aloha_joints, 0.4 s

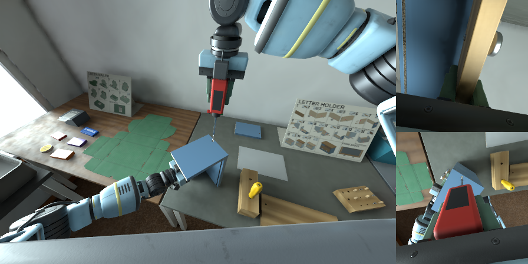R joints 123 21 -86 85 107 -102 83, 473 -83 1216, 1 0 -100, -29 -96 -1, 42. L joints 50 30 -79 86 -140 -20 5, 475 -20 879, 49 -87 1, 87 49 -1, 16. Torso joints 495. Base. Head -3 45. Camera 125 -4 1422, 71 -4 -70, -5 -100 0
[0.874, 0.526, -1.380, 1.499, -2.440, -0.342, 0.085, 0.14, 2.148, 0.372, -1.502, 1.481, 1.876, -1.782, 1.449, 0.38, 0.495, 0.000, 0.000, 0.000, -0.052, 0.778]

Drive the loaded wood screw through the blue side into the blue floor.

[0.873, 0.523, -1.385, 1.486, -2.439, -0.351, 0.092, 0.00, 2.144, 0.373, -1.502, 1.487, 1.873, -1.779, 1.451, 0.29, 0.494, 0.000, 0.000, 0.000, -0.052, 0.778]
